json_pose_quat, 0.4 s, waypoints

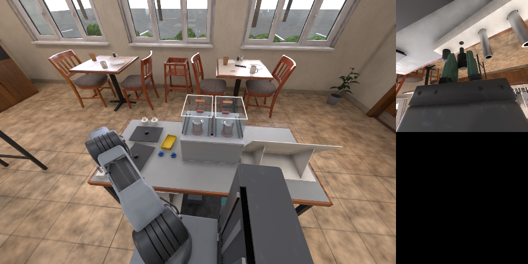R 574 -408 827, 32 -11 -94, 33 94 1, 20. Base. Head -83 43. Camera -50 84 1529, 9 -73 -68, -99 -12 0
{"arm": {"position": [0.574, -0.408, 0.827], "rotation": [0.171, 0.165, 0.971, -0.026], "gripper": 0.020}, "base": [0.000, 0.000, 0.000], "head": [-1.451, 0.750]}

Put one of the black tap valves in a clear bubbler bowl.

{"arm": {"position": [0.488, -0.455, 0.920], "rotation": [0.160, 0.262, 0.951, -0.040], "gripper": 0.000}}
